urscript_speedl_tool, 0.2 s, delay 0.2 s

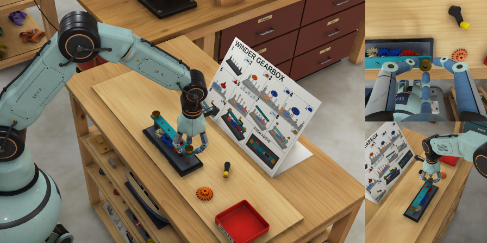R 44 1111 1042, -1 100 0, 4 0 -100, 34, tips 0 -25 147, 21 12 147, -22 12 147. Base. Camera 1222, 1 69 72, 100 -2 0

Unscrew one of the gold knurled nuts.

speedl(in_tool([0.002, -0.001, -0.001, 0.03, 0.00, 1.29]), a=5)
rq_move(216)
set_thumb([0.000, 0.003, -0.005])
set_index([-0.007, 0.001, -0.004])
set_middle([0.007, -0.006, -0.004])
set_base([0.000, 0.000, 0.00])
